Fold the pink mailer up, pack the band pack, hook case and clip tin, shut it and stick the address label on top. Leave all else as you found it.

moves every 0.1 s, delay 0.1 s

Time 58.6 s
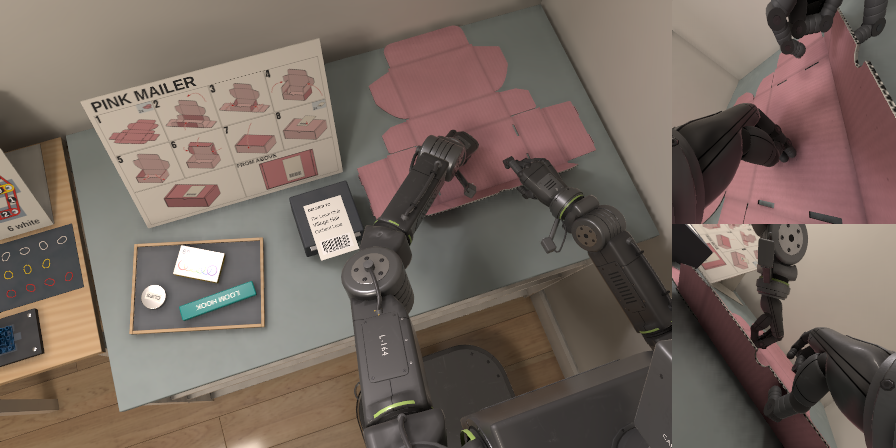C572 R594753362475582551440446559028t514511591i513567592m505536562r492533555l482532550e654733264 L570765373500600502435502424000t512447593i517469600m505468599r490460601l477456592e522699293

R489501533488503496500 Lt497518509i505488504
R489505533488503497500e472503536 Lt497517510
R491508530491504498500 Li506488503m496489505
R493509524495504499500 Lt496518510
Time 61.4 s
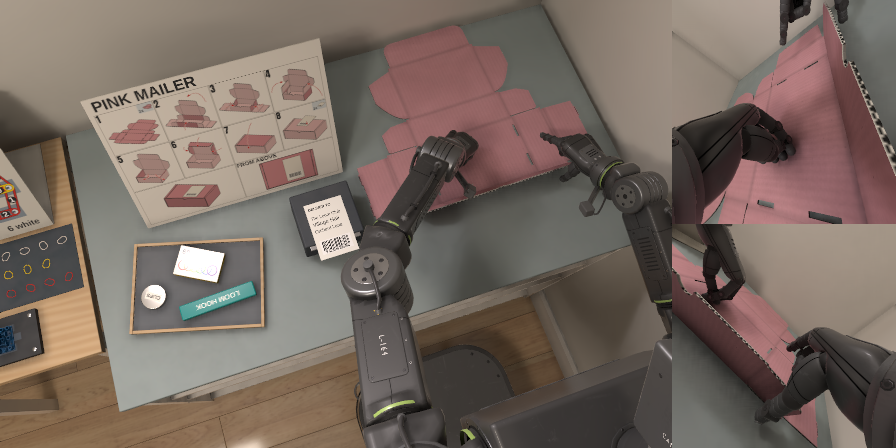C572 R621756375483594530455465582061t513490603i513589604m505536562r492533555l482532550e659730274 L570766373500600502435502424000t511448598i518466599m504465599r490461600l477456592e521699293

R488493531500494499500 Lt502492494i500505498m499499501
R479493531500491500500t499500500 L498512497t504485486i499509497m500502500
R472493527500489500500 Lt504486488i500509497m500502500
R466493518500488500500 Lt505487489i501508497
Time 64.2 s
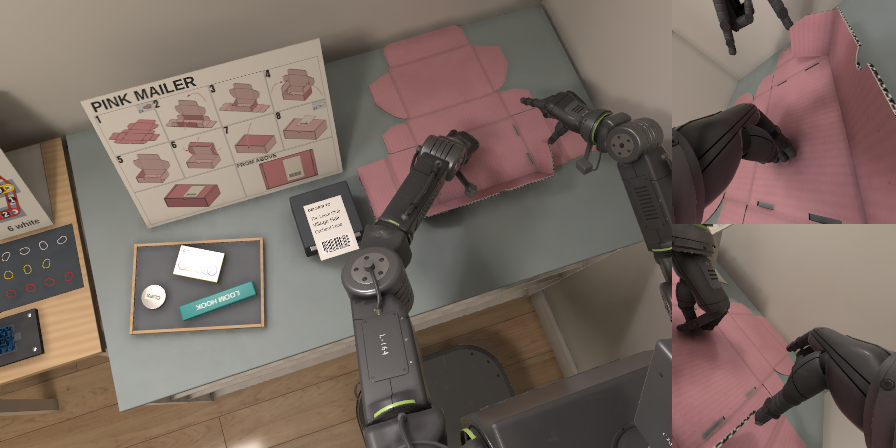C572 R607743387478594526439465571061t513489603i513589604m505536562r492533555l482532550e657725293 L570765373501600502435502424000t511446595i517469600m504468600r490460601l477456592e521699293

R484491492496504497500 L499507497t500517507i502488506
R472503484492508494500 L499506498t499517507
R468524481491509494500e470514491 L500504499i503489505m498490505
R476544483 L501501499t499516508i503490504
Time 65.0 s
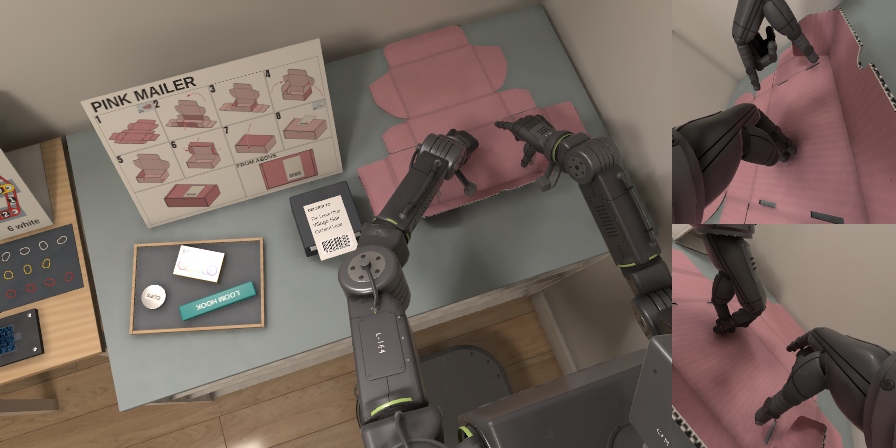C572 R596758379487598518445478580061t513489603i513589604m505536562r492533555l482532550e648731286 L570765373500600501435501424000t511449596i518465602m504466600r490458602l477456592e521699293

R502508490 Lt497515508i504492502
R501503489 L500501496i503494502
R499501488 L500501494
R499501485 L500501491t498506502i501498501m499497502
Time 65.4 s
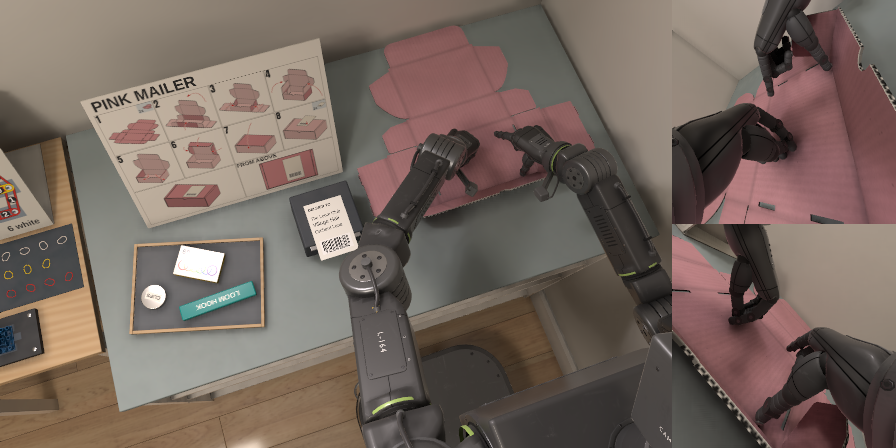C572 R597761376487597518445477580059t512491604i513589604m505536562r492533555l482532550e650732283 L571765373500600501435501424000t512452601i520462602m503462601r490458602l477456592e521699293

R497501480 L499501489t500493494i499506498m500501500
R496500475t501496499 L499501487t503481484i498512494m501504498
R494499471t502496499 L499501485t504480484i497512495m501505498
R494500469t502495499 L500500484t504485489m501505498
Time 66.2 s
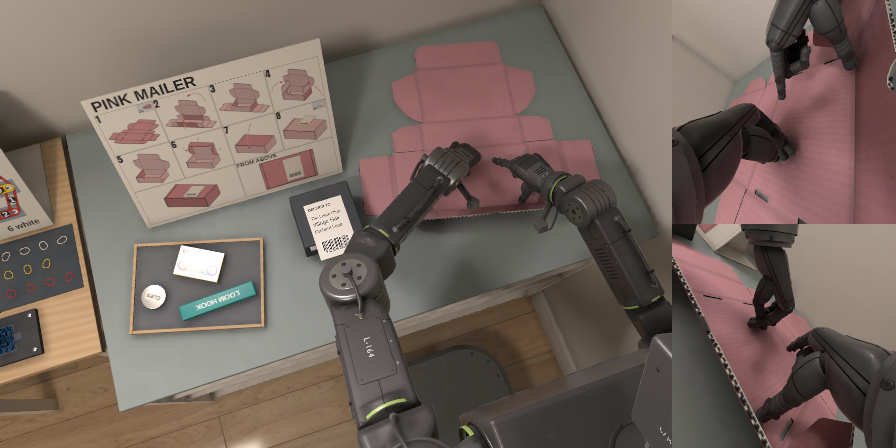C572 R595761359487597518445477580061t513489603i513589604m505536562r492533555l482532550e651734268 L571765365500600501435501424000t513444594i517466601m504466600r490459602l477456592e512701290

R495500484 L499500491t502494498i500508495m499500500
Lt500501503i501505497m498497501
Lt500508507i502500499m498494502
Rt501499500 Lt501515510i504496501m498492504
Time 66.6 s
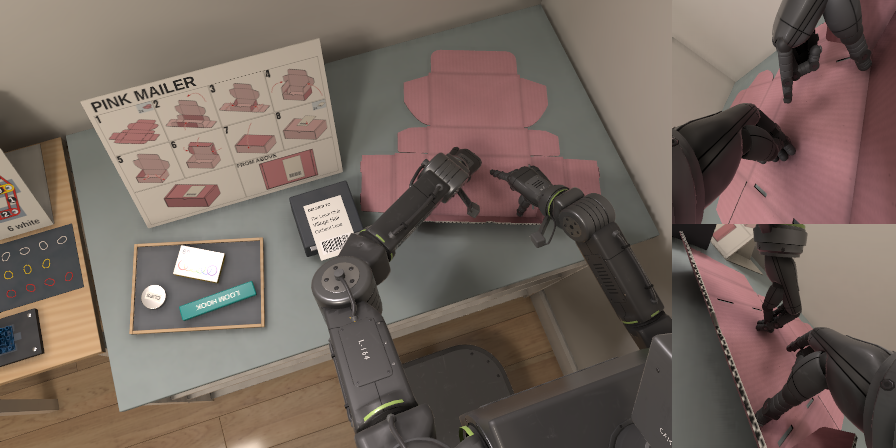C572 R593761355487597518445478580062t513488603i513589604m505536562r492533555l482532550e651734265 L571765363500600501435501424000t509444595i516466601m504466600r490459602l477456592e510702289

Lt501518509i505495501
Lt499516507m498494503
Rt501500500 Lt498516505i502495501m498495503
R499497502t501506502i500495502 L500502499t499507503i501500500m499497502
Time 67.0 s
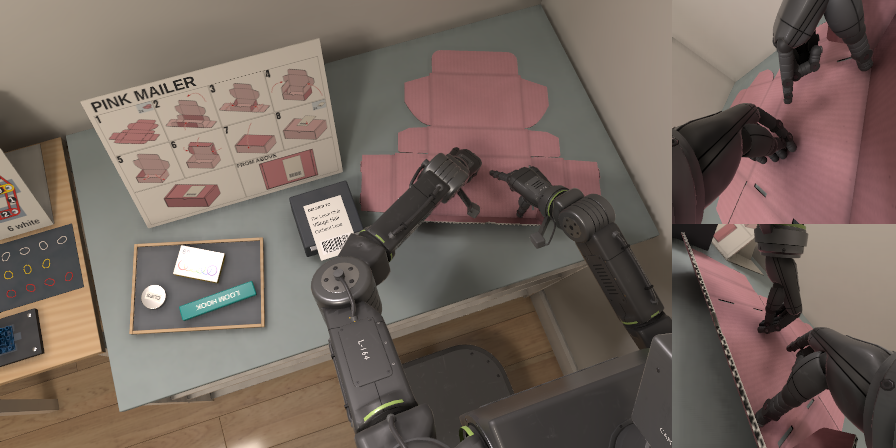C572 R593761354487598518445478580062t513488603i513589604m505536562r492533555l482532550e651734265 L571765363500600501435501424000t512450601i520462601m503462602r490458602l477456592e510702289

R498491508t500510501i500490500 L500504499t501497498i499505498m500500501
R499483517t500513497i500489496 L499506499t502492495i498508498m500501500
R502476528t499514490i500489490 L499508499t501499499i498503500m500500501
R506473536t500511487i500489487 L499510499t504481484i497512495m501505498
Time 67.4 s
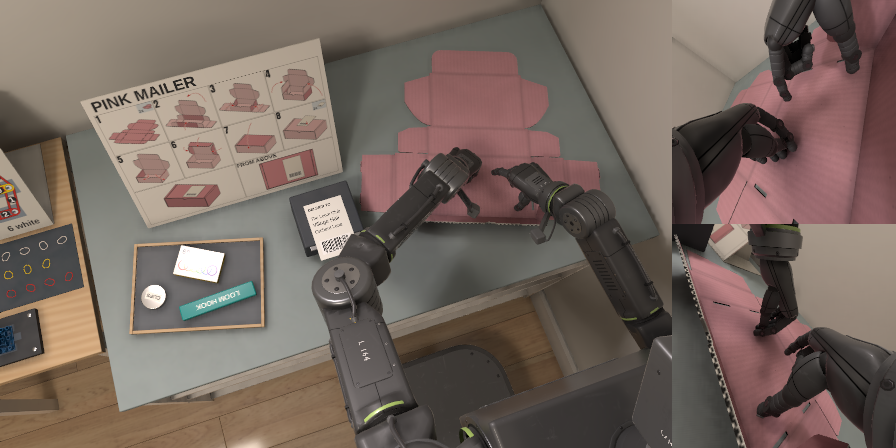C572 R593758358487598518445478580044t513500603i513577603m505536562r492533555l482532550e650734271 L571765363500600502435502424000t512449599i520464601m503463602r490459602l477456592e511702289

R512473541t500510490i500491491 L499512498t504483486i497510495
R519479540500500499500t500505499i500495499m500500499 L498514498t504487490i498508497m501502500
R528490536499500499500t500499500i500501499m501500500e510489530 L497515498t506488490i499510494m501503499
R536501531498499498500t500501500i500499499e515489522 L497516497t506486489i499510495
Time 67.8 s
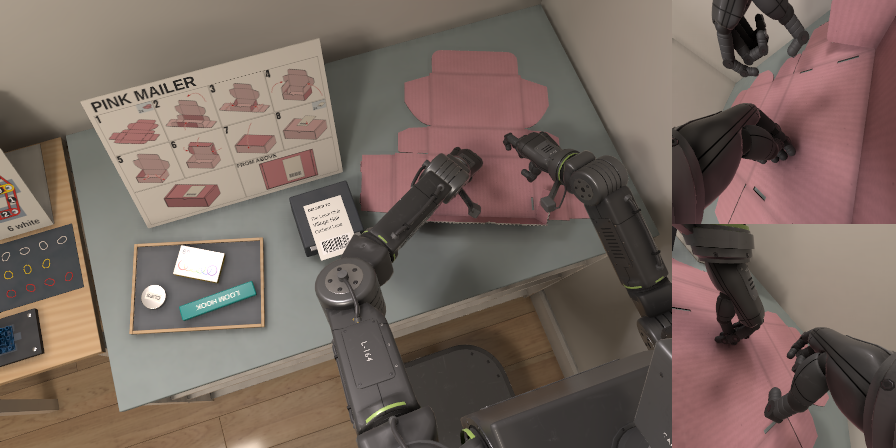C572 R598750371487598518444478580029t513511593i513567594m505537562r492533555l482532550e652730284 L572765363501600502435502424000t511446596i517468600m504465601r490460601l477456592e512702289

R542508527497499498500t500508499i501490495m500500499r500501499l501501499 Lm500503499
R545512525497499497500t500498499i500501499m499500500r500501500l501500500 Lt503492495i500506497m499500500
R545513524497499498500t500501498i500498499 Lt502500500i501501500m499497502
R543517522497500498500t500498498i499505501m500500501r500500501l500500501 Lt501507504i501496502m498494503
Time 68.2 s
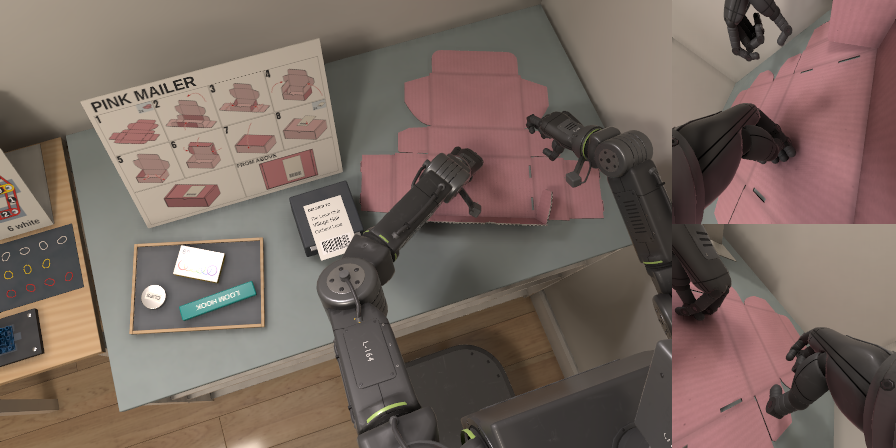C572 R612752381490598514443482580025t513512593i513564591m505536562r492534555l482533549e658726290 L572766363501600502435502424000t511445595i517469600m504467600r490461600l477456592e512702289

R537522520498500498500 Lt501515507i502491505m498492504
R528526515498500498500 Lt500516507i503488507m498491505
R515525509 Li503489506
R504522504 Lt500514506i503490505m498492504
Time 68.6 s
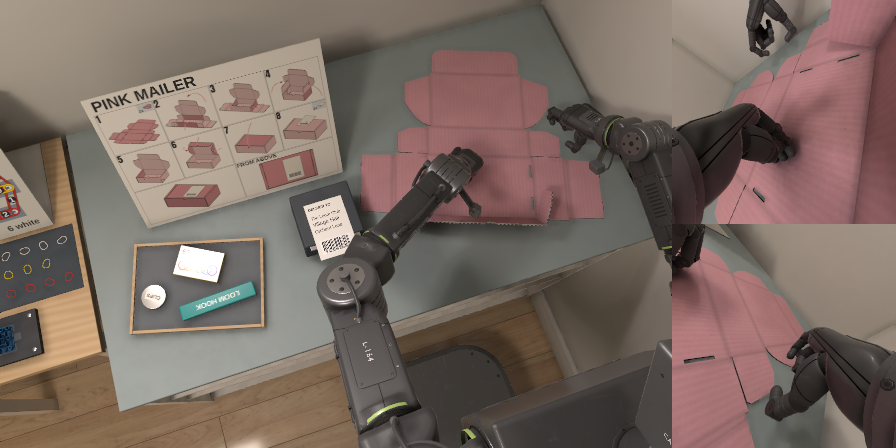C572 R624760388491599511442486580027t513512591i513567591m505537562r492534556l482533550e660723294 L572766363500600502435502424000t511449597i517469600m504466600r490461600l477456592e512702289

R498518501 Lt499514507i504490504
R497514500 Li504490504
R497511500 L496515497t498514508m497492504
R498508500 Lt499510506i503492504m498493504
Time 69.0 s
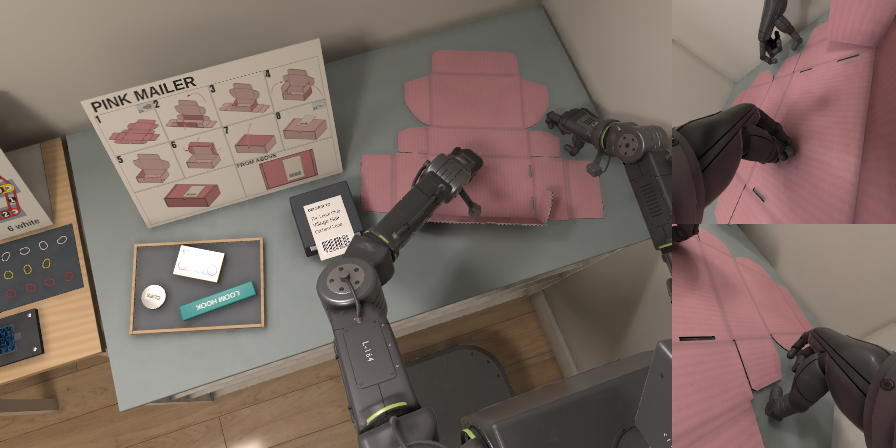C572 R625766388491599511442486580027t513512591i513567591m505537562r492534556l482533550e659724294 L572766363500600502435502424000t511448597i517468599m504466599r490461600l477456592e512702289

Lt502498498i502499501m499497502
Lt504487488i500507497m500501500
Lt505485486m500502500
Lt504488491
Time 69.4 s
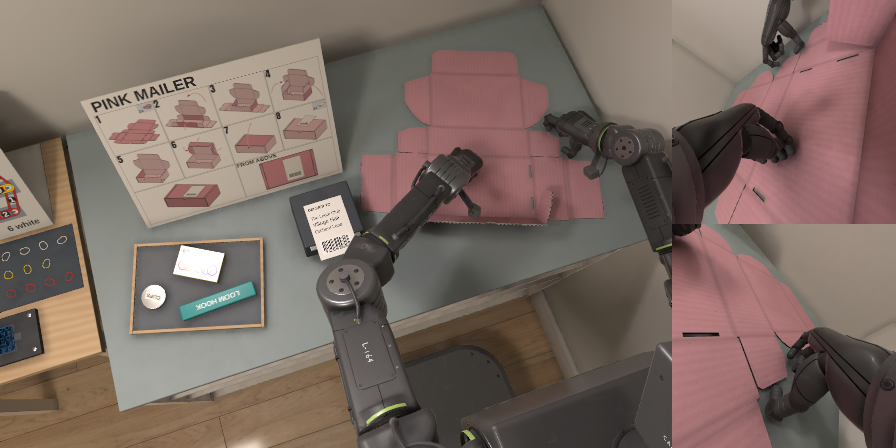C572 R624767388492599511442486580027t513512591i513567591m505537562r492534556l482533550e659724294 L572766363500600503434502424000t511443594i517468598m504466599r490461599l477456592e512702289

Lt505491493i500507497
R497502501
R494503501
R491503501 Lt506490493i499507497m500501501
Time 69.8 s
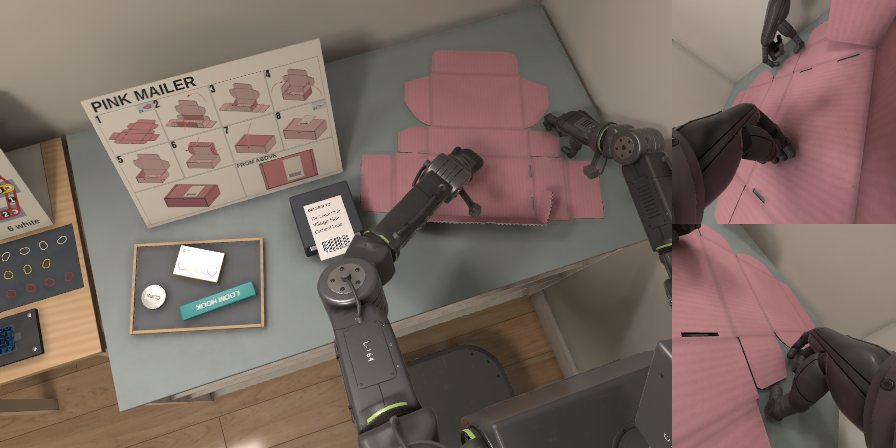C572 R624768388492599511442486580027t513512591i513567591m505537562r492534556l482533550e658724294 L572766364500600502435502424000t510443593i516470598m504466599r490462599l477456592e512702289

R490503501500500501500 Lt505493495i500505499m500500502
R491503500500500504500 Lt504500499i500501501m499498502
R493503500501500507500t502500500 Lt502507503i501496503m499496503
R495502501501500510500t504501500 Lt501514506i502491505m498493504
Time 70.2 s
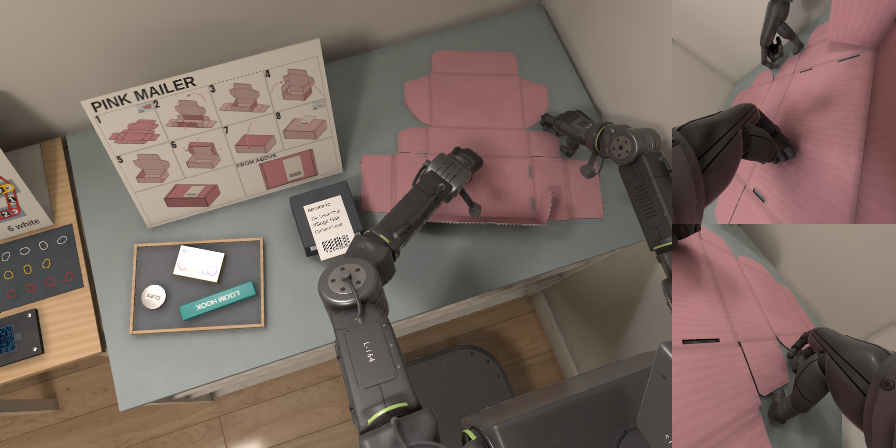C572 R622767388489599511443484580028t509511591i513567591m505537562r492534556l482533550e658724294 L572766363500600502435502424000t511445593i516470599m504467599r490462600l477456592e512702289

R496500501501500513500t506501499 Lt501519508i503487506m498491505
R496498501501500514500t507502499 Lt500519508i503487507
R496496501501500513500t508502499 Lt499518508
R495493501500500510500t509502499 Lt498518509i504487507
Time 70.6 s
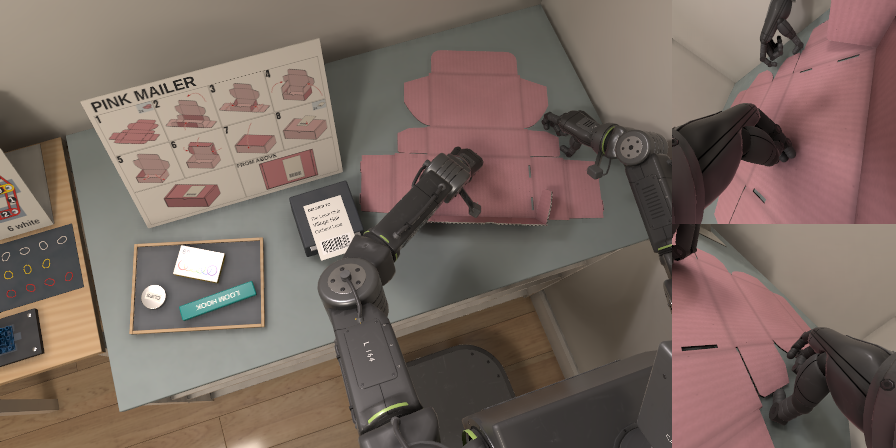C572 R622766388475596512445476580028t509511591i513567591m505537562r492534556l482533550e658725293 L572766363500600502435502424000t512447593i516471599m504468599r490462600l477456592e512702289

R494489500500501506500t509502499 Lt498517510m497490505
R491485500501501503500t510502499 Lt498518509i505486506
R488481500504502502500t511502499 Lt497518509i505485507
R486482500505502503500 Lt497519508
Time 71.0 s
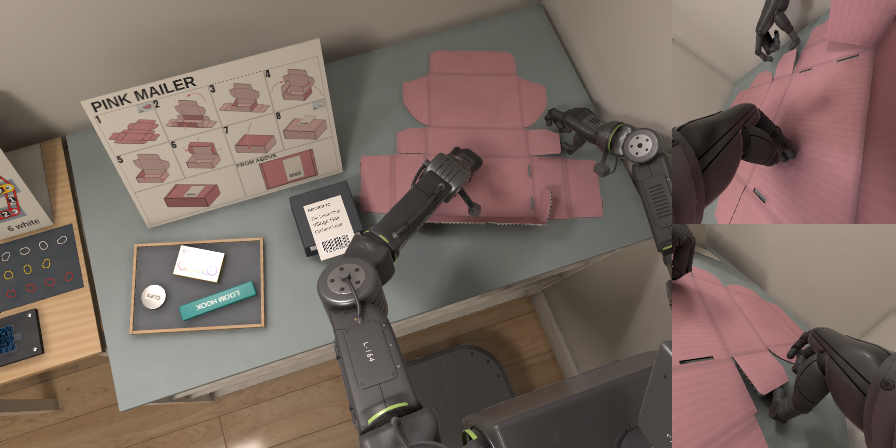C572 R621761388470594514447472580027t509512590i513567591m505537562r492534556l482533550e659724293 L571765363500600502435501424000t511448594i516471600m505468598r490461600l477456592e512702289

R488489500t512502499 Lt497519508i506484507
Lt497520507m496489505
Rt510500500
Rt509498500
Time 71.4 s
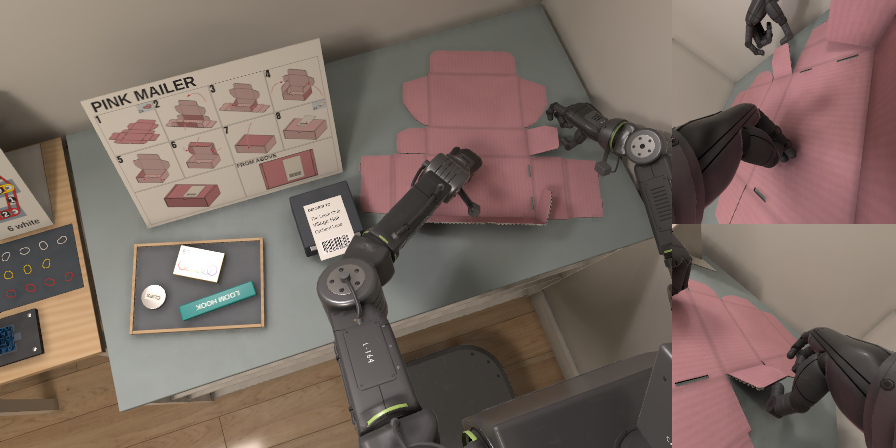C572 R620757388468593517448468579024t514515589i513567591m505537562r492534556l482533550e659725291 L571765363500600502435502424000t512448592i516471600m505469597r490461601l477456592e512702289

Rt508497501 Lt496519509
R493506500500500500500 Li507484506
R489502501501500501500t507496501 Lt495518510i507484506m495487507
R480495501503500502500t507496501 Li507484505
R471489501505501504500t507495501 Li507484505
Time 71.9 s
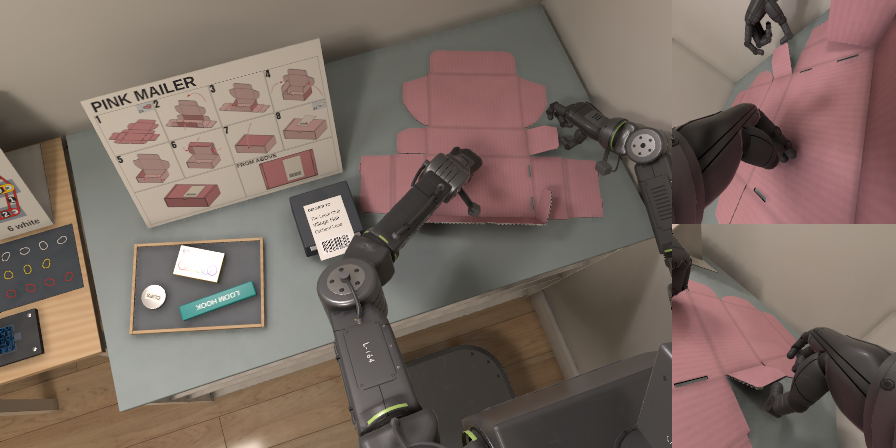C572 R619756388468593517448467579025t514514590i513567591m505537562r492534556l482533550e659725292 L571765363500600502435501424000t511448593i516471600m505469597r490461601l477456592e512702289

R464489501507501505500e480511493
R461494501508502506500t505495501 Lm495489506
R460502500508502505500 Lt496518509
R462506501507502504500t501495501
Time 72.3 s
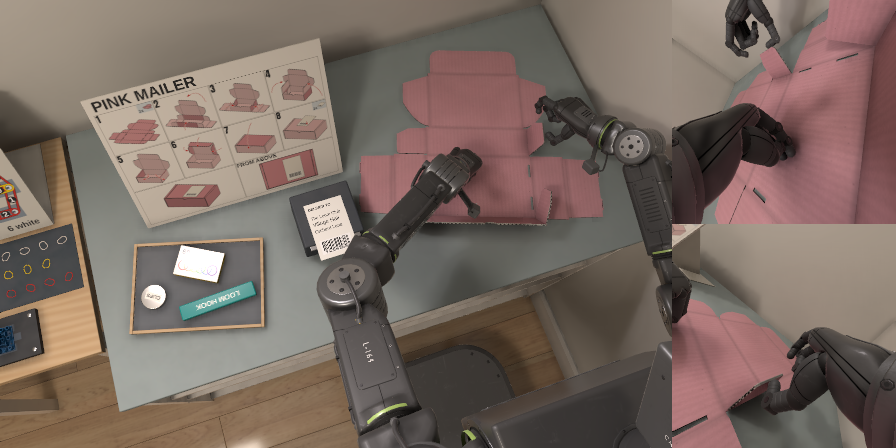C572 R608751389463590524450459576028t520511591i513567591m505537562r492534556l482533550e652728290 L571766363500600503435502424000t511449594i517469598m504465599r490461599l477456592e512702289

R465511500505501501500t500498500
R469516500503501499500t499499500 Li507486506
R474520501502500497500t498500500 Lm495491505
R480521501501500497500t497501500 Lt495517508i507487506
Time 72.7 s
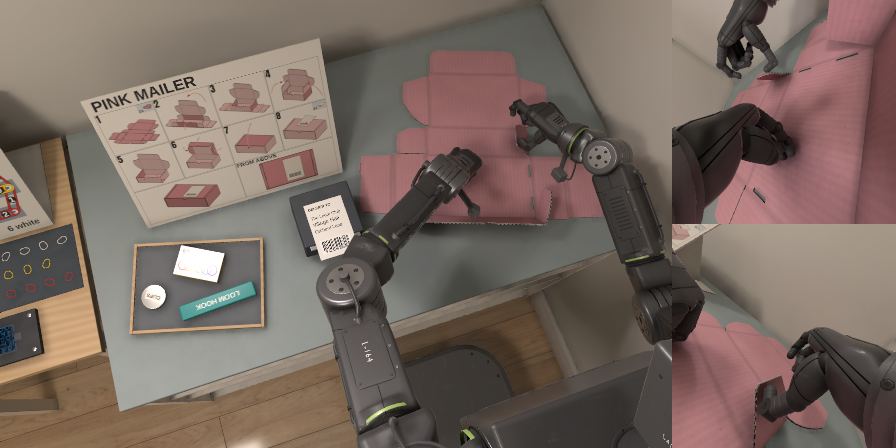C572 R596755389462588530452454575031t519508591i513567591m505537562r492534556l482533550e645731289 L571766363500600503435502424000t511449596i517468598m504465599r490461599l477456592e512702289

R485521501500500497500t496502500
R493513500t495502500 Lt498505503i505494504m496494504
R502498500500500500500t495503500 Lt500492495i502500501m497498502
R513484500500500502500 Lt503485488i501505499m499501501
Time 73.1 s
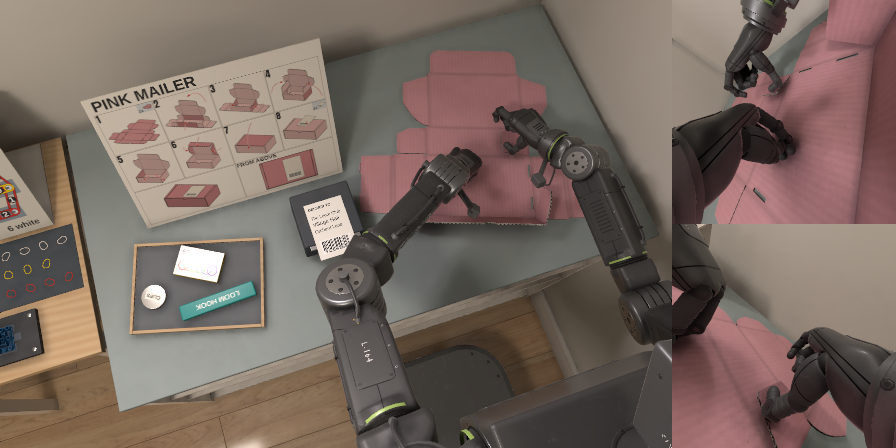C572 R592761389465589530451455575029t514510591i513567591m505537562r492534556l482533550e643731289 L571766363500600503435502424000t511449597i518467598m504465599r490461599l477456592e512702289

R523475500500500504500 Lt503486489
R529476500499500504500 Lt503489492i501505499
R532481500497499502500 Lt504491494i501506498m499500502
R532489500495499499500t501500499 Li500505499m499500502
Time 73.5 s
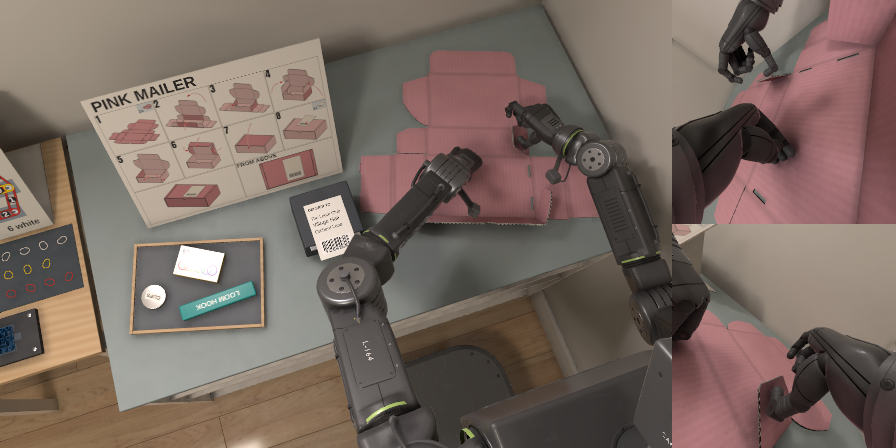C572 R600753389461587530452454575027t512512591i513567591m505537562r492534556l482533550e650729289 L572766364500600502435502424000t510444593i517470597m504467598r490463599l477456592e512702289

R532498500493499497500
R526497500494499497500t501500500 Lt505490494i500506498
R516488500 Lt504495497i500503500m499498502
R507480500e505497504 Lt503502502i501498503m499496504
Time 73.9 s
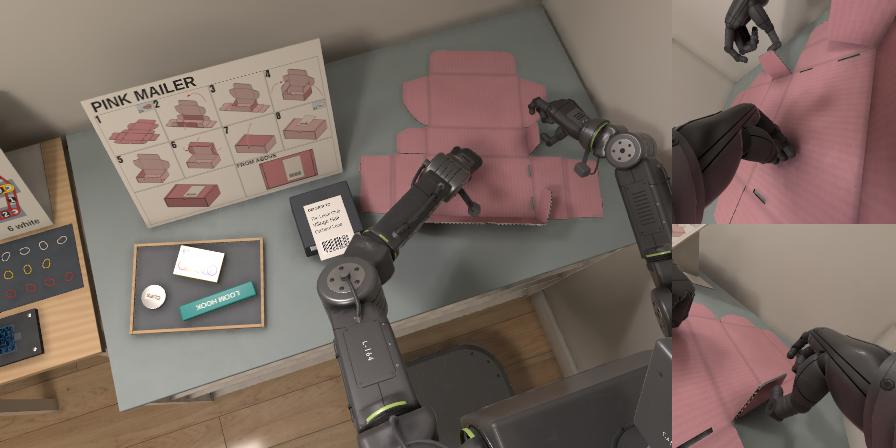C572 R610751389463590523450460577027t513512590i513567591m505537562r492534556l482533550e656727290 L572766364500600502435502424000t511444594i516470598m504467599r490463599l477456592e512702289

R501480500 Lt502510505i502493505m498494504
R499486500 Lt500518508i503489507m498492505
Lt499519507i503487507
Li503486507
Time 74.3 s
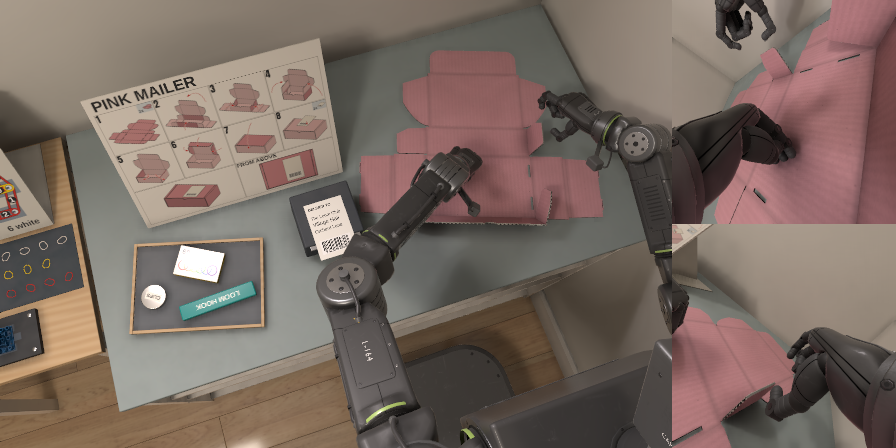C572 R611745389464590523450461577027t513512591i513567591m505537562r492534556l482533550e657726291 L571766364500600502435502424000t512448594i516470600m504467599r490462600l477456592e512702289

Lt499518507i504486506m498491505
Lt498517508
hold
Lt497516509i505486505m497489506
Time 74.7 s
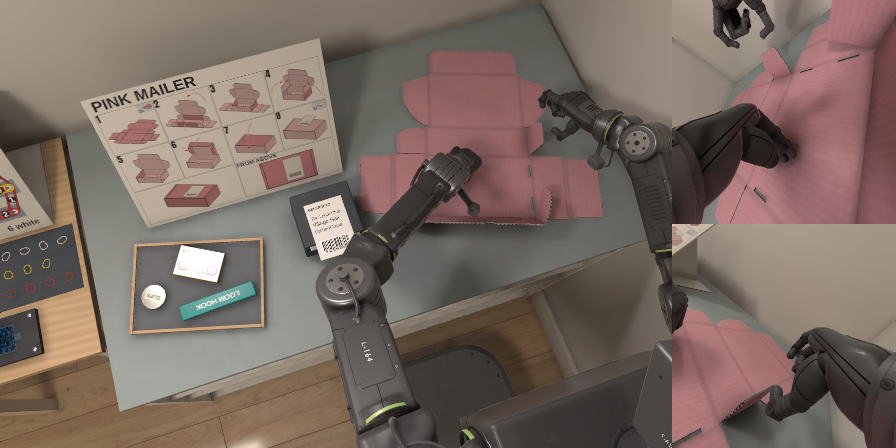C572 R611745389464590523450461577027t513512591i513567591m505537562r492534556l482533550e657726291 L571765363500600502435501424000t512449594i516470600m505469598r490461601l477456592e512702289

Li505487504
R500501502 Lt496516510i506487503
Lt496517509i506486504
Lt496516509i506487503
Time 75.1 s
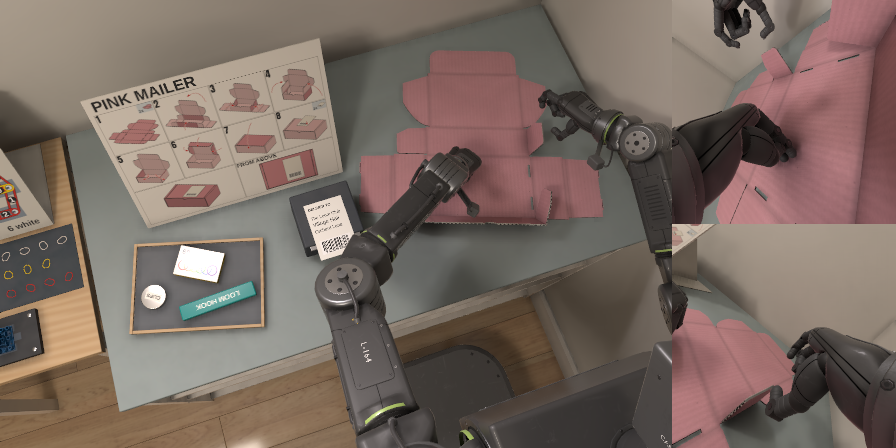C572 R611745389464590523450461577027t513512591i513567591m505537562r492534556l482533550e657726291 L571766364500600502435502424000t511449596i517469599m504467599r490461600l477456592e512702289

Li506487505m497491504
Lt496517508
Lt497512506i505491505m497492505
R500501499500500499500 Lt500499499i503498502m498496503
R504503492499500498500 Lt503487490i501504499m499500501
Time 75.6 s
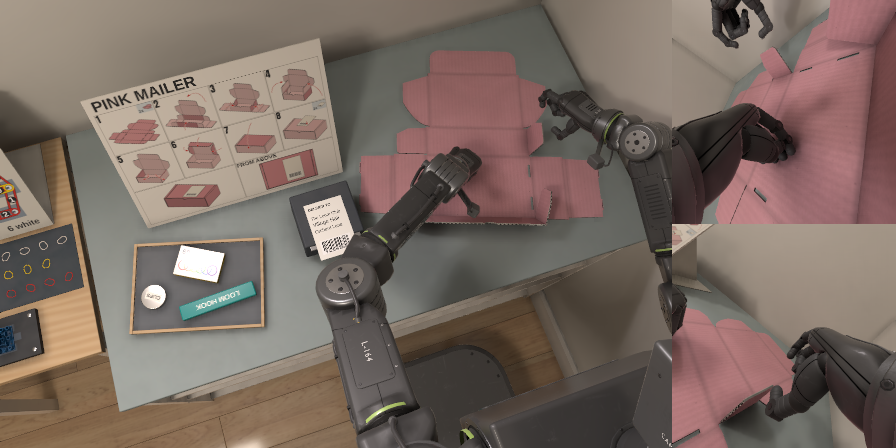C572 R611745389464590523450461577027t513512591i513567591m505537562r492534556l482533550e657726291 L571766364500600503435502424000t511448597i517467598m504466599r490461599l477456592e512702289

R510506481498501496500 Lt503486488i501505499m499501501
R517510467497501493500 Lt503488491i501506499
R523513454496502491500 Lt505490493i501506498
R527515447495502490500 Li500505499
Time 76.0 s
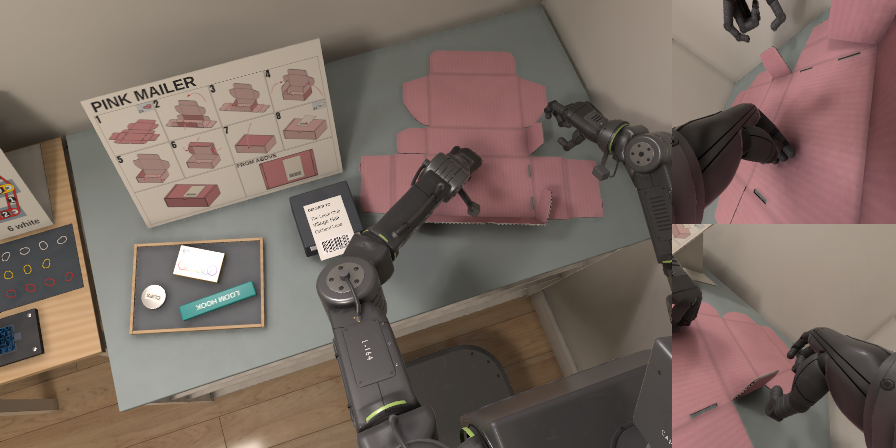C572 R617748380471593521449466579027t513512591i513567591m505537562r492534556l482533550e662727283 L571766364500600502435502424000t510445594i517470598m504467598r490463599l477456592e512702289

R528516444495502489500e522499450 Li500506498
R528517443495502489500e520496449 Lm500500502
R528518443494502488500e518493448 Lt505492494i500505498m499499501
R529521445494501489500e516490449 Lt503498499i500501501m499497503
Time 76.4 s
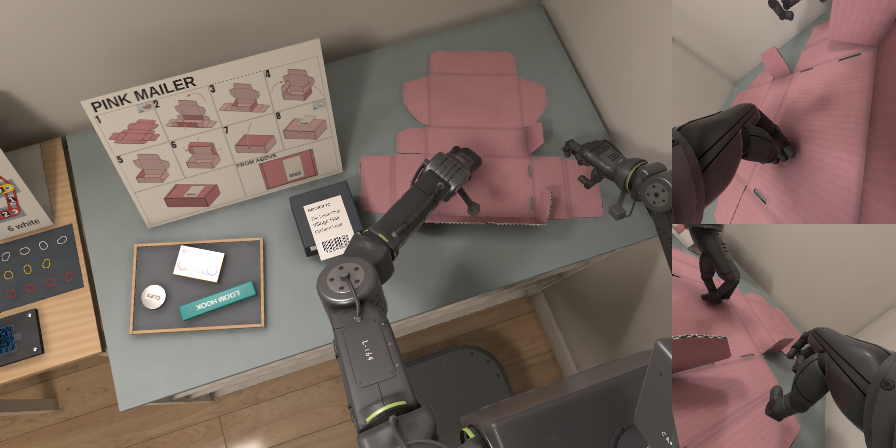C572 R627754360484597517447477582027t513512591i513567591m505537562r492534556l482533550e670726265 L571766364500600502435502424000t511445594i516470599m504468599r490462599l477456592e512702289

R529524450495501489500 Lt502506503i502496504m499495504
R523528465496501492500 Lt501514507i502491506m498493505
R517529482 Lt500519508i503487507m498491505
R510527496 Lt499518507
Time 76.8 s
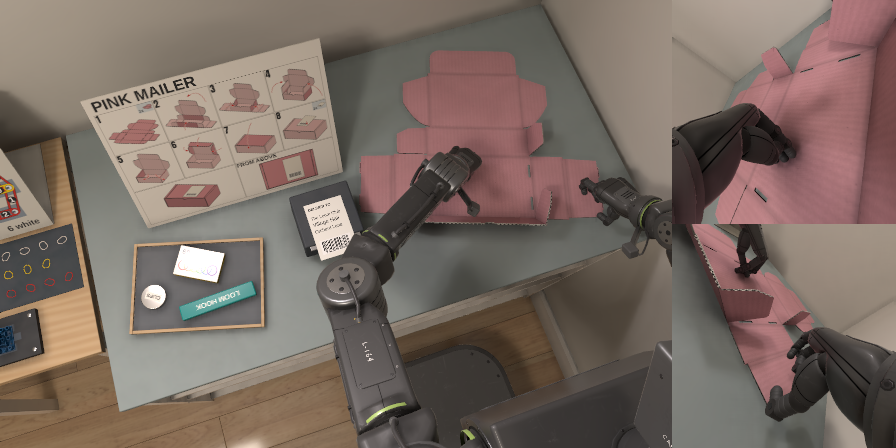C572 R636762347494599512447486583027t513512591i513567591m505537562r492534556l482533550e673723252 L571765364500600502435502424000t511448594i516470600m504468599r490461601l477456592e512702289

R506522502 Lt499518507i503486506m497490505
R504514503 Li504487506m497489505
Lt498517508
Lt498517509i505487505
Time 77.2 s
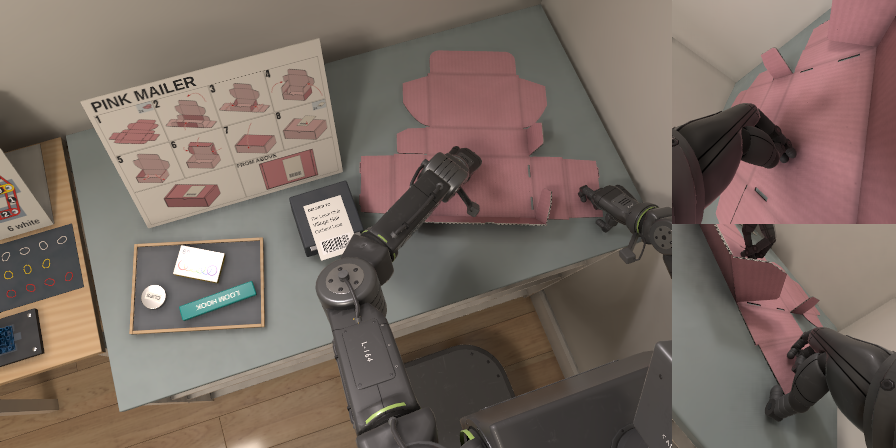C572 R638768347494599512447487583027t514512590i513567591m505537562r492534556l482533550e673723252 L571765364500600502435502424000t512449593i516470600m505469598r490461601l477456592e512702289

Lt497517510m496488506
Li506487504
Rt499499500 Lt496517510
R500503504 Lt496517509i506487505
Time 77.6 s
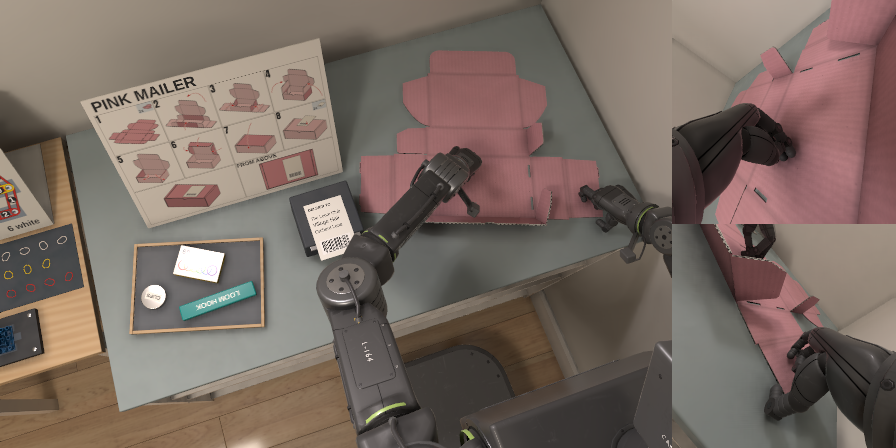C572 R638768347494599512447487584027t514512590i513567591m505537562r492534556l482533550e673723252 L571766364500600503435502424000t511449596i517469598m504466599r490461600l477456592e512702289

R500504508 Li506487505
R500504510t498499500 Li506488505
R500504510 Lt498505502i504495503m498495503
R500503507505500503500 Lt501492495i501502501m498499502
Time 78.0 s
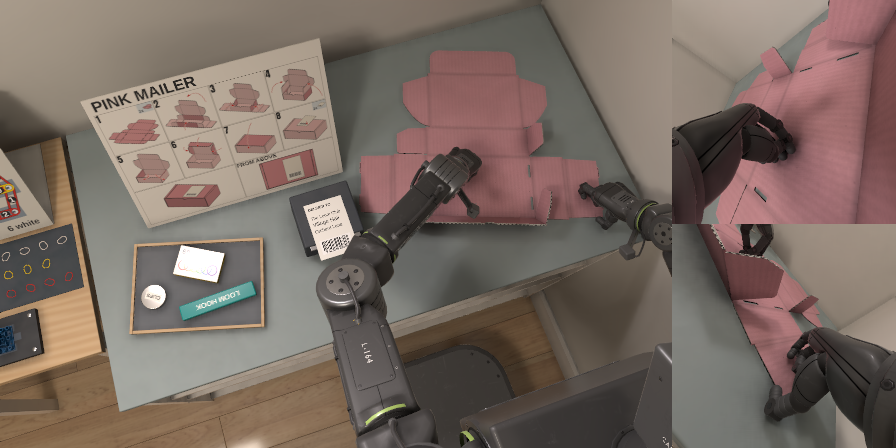C572 R638768349494599512447487584028t514511590i513567591m505537562r492534556l482533550e673723255 L571766363500600503435502424000t511449597i518465599m504465599r490460600l477456592e512702289

R501500505510500506500 Lt503485488i501507498m499501501
R501498504513500507500t498501500 Lt503486489i500506499
R501495503513500507500 Lt503489491i500506498
R500491502514499508500t497502500 Lt504491494i501507497m500501501
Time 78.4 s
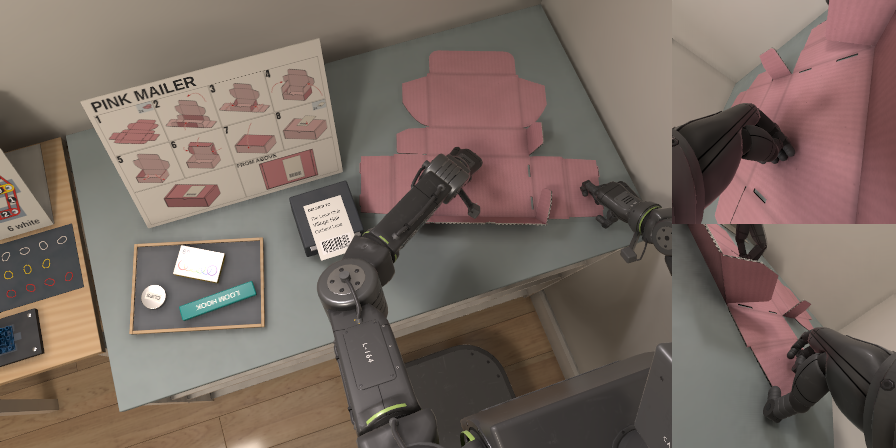C572 R639766350488597523448474581029t515510591i513567591m505537562r492534556l482533550e673723251 L571766363500600503435502424000t510444593i516469598m504467599r490462599l477456592e512702289

R499487501515499508500 Lt505491494i500507498
R498482501515499507500t496503499e506493487
R497479501513500505500e504495489 Lt505490493
R493472502509500504500t497504499e500498492 Lt504495497i501503499m499498502
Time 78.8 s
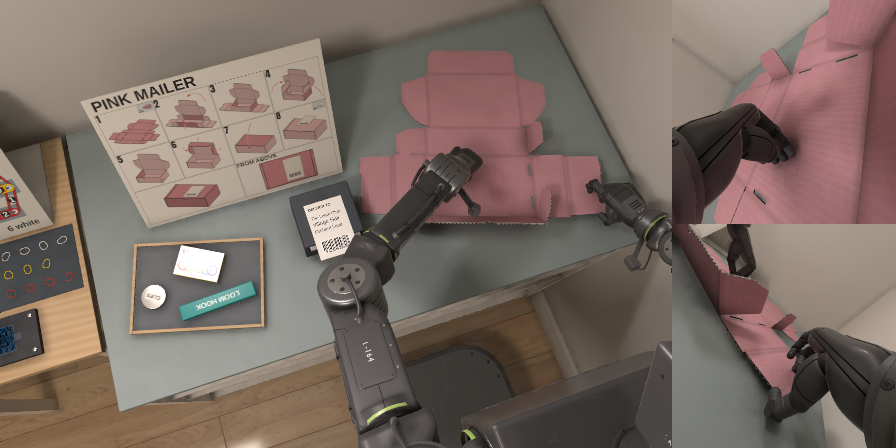C572 R638761350480590538450457575029t513510591i513567591m505537562r492534556l482533550e675720246 L571766364500600502435502424000t510444594i516469599m504467599r490462600l477456592e512702289

R487465503505500502500e495502495 Lt503502502i501499502m499496503
R479460504e488508499 Lt502510505i502494504m499494504
R472458504t498504499e482513503 Lt501518508i503489506m498492505
R467461504t499504499e478517507 Lt500519507i503487506
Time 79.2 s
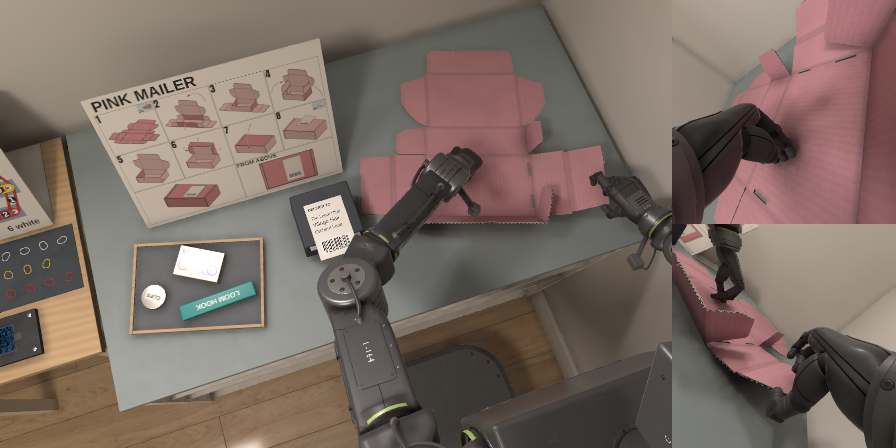C572 R633748351478588542451453573028t511511591i513567591m505537562r492534556l482533550e672722245 L571766363500600502435502424000t512446594i516470599m504467600r490462600l477456592e512702289

R463466504e474518510 Lt499519507
R459473504t500503499e471519513 Lt498518508m498491505
R456478504e468519514 Li504488506m497490505
R453484504t500502499e464519514 Lt497517510
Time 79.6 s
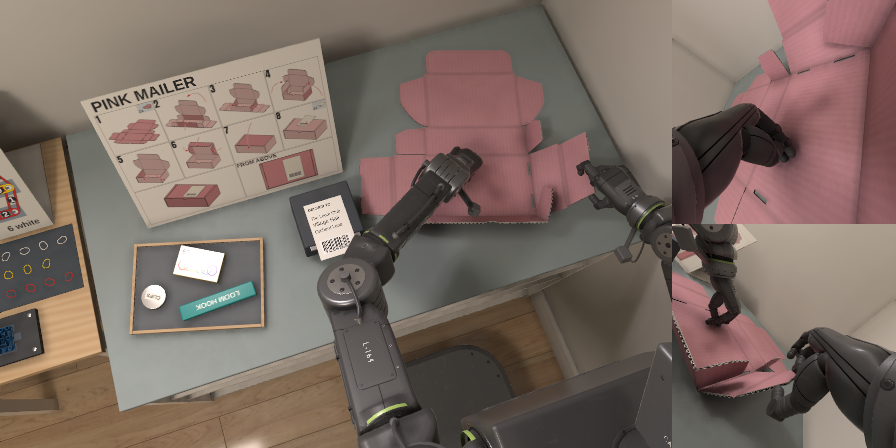C572 R620738351478588542451453573026t511514590i513567591m505537562r492534556l482533550e662728249 L571766363500600502435502424000t512448593i516470599m504468599r490462600l477456592e512702289

R455488503t501501500 Li505487506
R481495500t502500500 Li506487505
R515503498 Lt496517510
R541512497t502499500 Lt496517509i506487505
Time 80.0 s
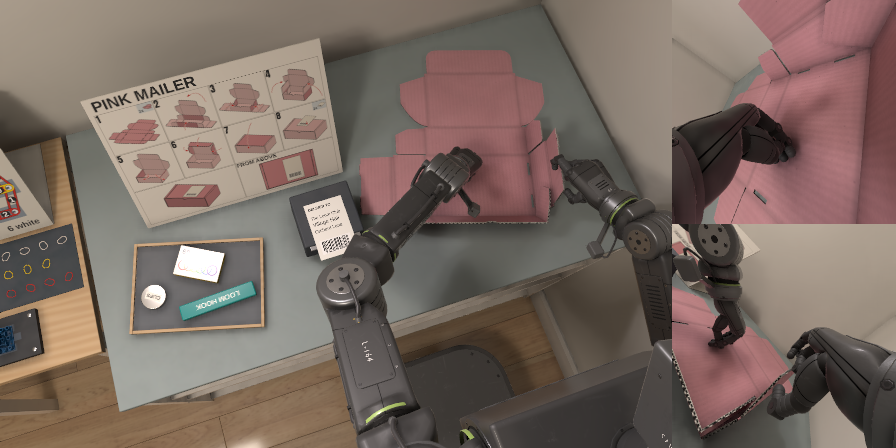C572 R612736351478588542451453573025t512514590i513567591m505537562r492534556l482533550e657731251 L571766363500600502435502424000t511448596i517469598m504467599r490462599l477456592e512702289

R550519496 Li506488505
R546525493t501499501e536477479 Lt498512505i505491504m497492504
R539528490t500499501e529478478 Lt500499499i503499502m498496503
R526522491 Lt503488490i501505499m499499501
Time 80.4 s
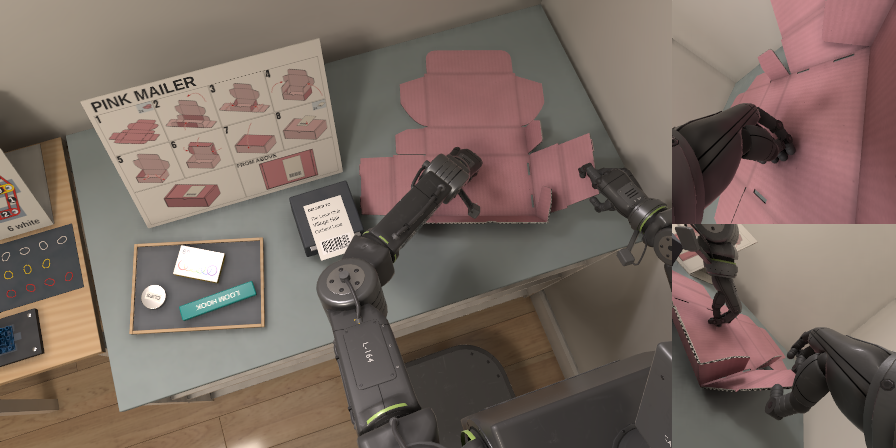C572 R628743349477588542451452573026t513513590i513567591m505537562r492534556l482533550e670724244 L571766363500600503435502424000t511447597i518467598m504466599r490461599l477456592e512702289

Rt500499500 Lt503486488i501506499m499500501
Lt503489491i501506498
Lt505491493i501507497m500500501
Li500506498
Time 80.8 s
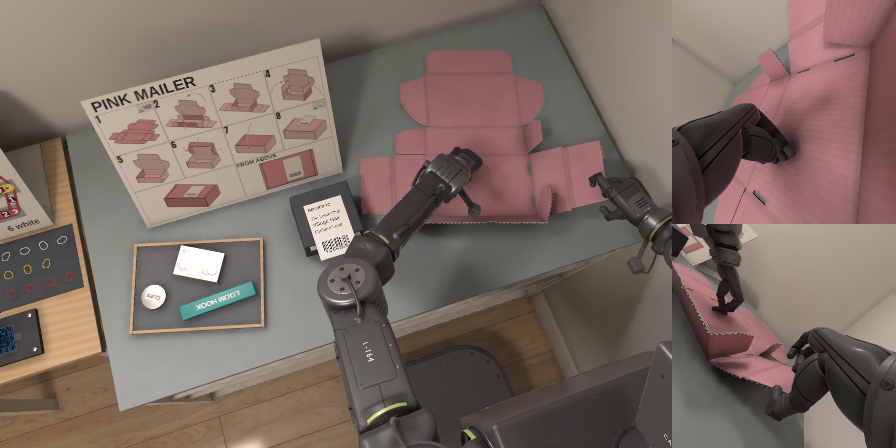C572 R631746348478588542451453573027t513512591i513567591m505537562r492534556l482533550e672721242 L572766364500600502435502424000t510444593i517470598m504467599r490463599l477456592e512702289

hold
Lt505490494i500506498m500500502
R498500500 Lt504493495i500505499
R497500500 Lt503499499i500501501m499497502
Lt501506503i502496504m498495503
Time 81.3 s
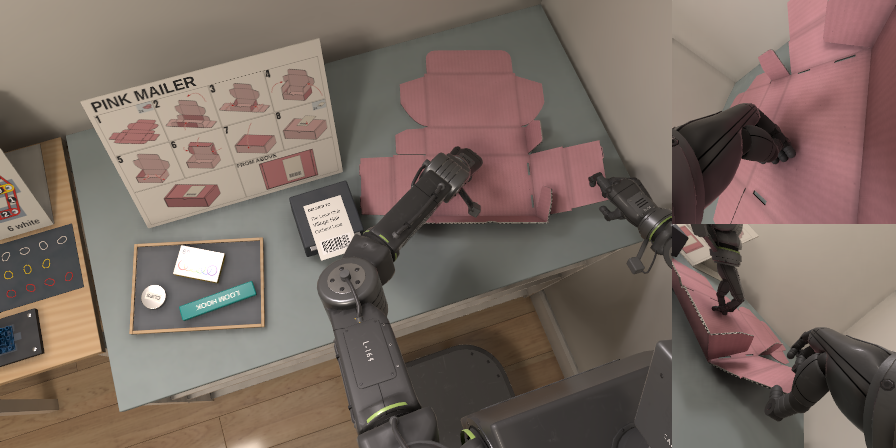C572 R631746348478588542451453573027t513512591i513567591m505537562r492534556l482533550e672721242 L572766364500600502435502424000t512444594i516470599m504468600r490462600l477456592e512702289

Lt500514506i502491505m498492504
Lt500519508i503487506m497490505
hold
Lt499518508i504486506
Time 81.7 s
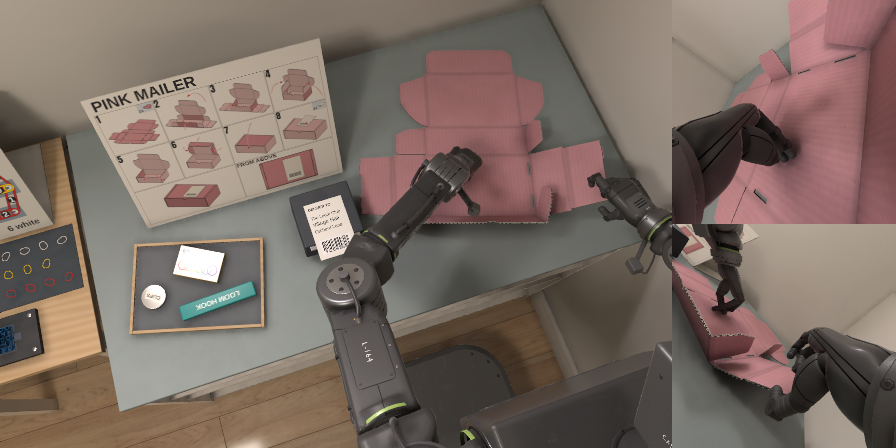C572 R631746347478588542451453573027t513512591i513567591m505537562r492534556l482533550e672721242 L571765363500600502435502424000t511448593i516470601m505469598r490460601l477456592e512702289

R496500503500499499500t499496502i499505503 L499511497t499518507i504483506m496487506r499495502l499497501
R488500507499498499500t499490508i499511509 L499501497t496535510i505467508m494473509r498483505l496486502
R475499511497495497500t500487512i500515513 L499485497t496556510i505448505m493451509r498461504l497469500
R462498516495493496500t499483510i501515509 L500465498t495563510i506441502m494444509r497456501l500460494
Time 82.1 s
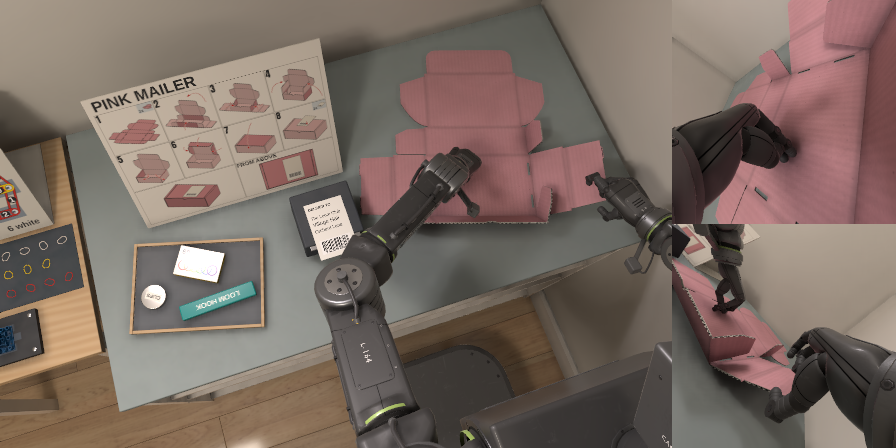C572 R628746348478588541450453573037t513506595i512575598m505537562r492534556l482533550e670723245 L571765363500600501435501424000t512448592i518464603m505468597r489454603l475449593e510702289

R453496519494492495500t502486506i501510504 L497449498501498500500i503450495m496457502r500464496
R449495519494491494500t501491501i500505500 L489443493502494499500t502526496i499478494m499481497r501484496e470479500
R447495519493491494500t500497500i500502500 L480451487504489499500t503509498i498493498m502490498r503493498l501494497
R446495519493490494500t499499500e472512554 L471468482506484498500t503503500m500495499
